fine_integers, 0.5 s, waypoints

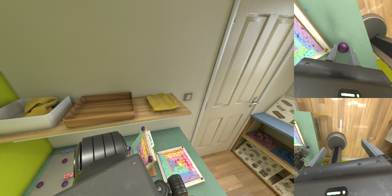R 460 -281 453, 0 0 -100, 0 -100 0, 110. L 330 190 66, 6 -1 -100, -85 -52 -4, 33. Base. Head 61 28. Camera 98 79 848, 43 77 -47, 87 -49 0
45969,-28128,45276,-31409,-2,33,11000,33032,18991,6613,-27217,15352,-886,3278,0,0,0,10629,4885

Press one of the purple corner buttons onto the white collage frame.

45830,-27975,45420,-31420,0,-19,11000,32856,19129,6695,-27213,15344,-934,2461,3823,-189,-995,10611,4897
